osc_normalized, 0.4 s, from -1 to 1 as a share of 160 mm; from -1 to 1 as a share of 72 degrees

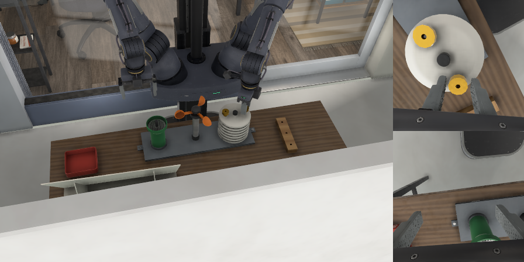R 310 -282 172, 0 0 -100, 0 100 0, 110. L 415 120 139, 0 0 -100, -83 56 0, 36. Base. Camera 1418 -252 1262, -63 11 -77, 16 99 1

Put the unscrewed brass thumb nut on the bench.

[0.000, 0.002, 0.001, 0.000, 0.000, 0.000, -1.00, -0.002, -0.001, 0.000, 0.002, -0.002, -0.705, 0.34, 0.000, 0.000, 0.000]
